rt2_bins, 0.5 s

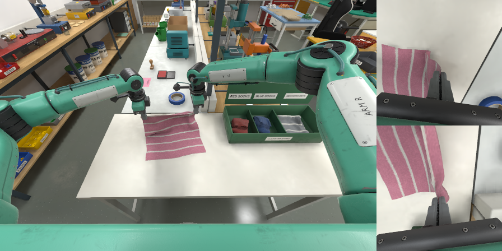R 675 -38 130, 3 0 -100, 99 14 3, 2. L 639 217 127, 4 0 -100, 99 14 4, 2. Base. Head 0 49. Camera 136 1 637, 66 0 -75, 0 -100 0

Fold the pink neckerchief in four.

0 89 122 123 131 106 128 244 91 122 123 132 107 129 255 128 128 128 128 128
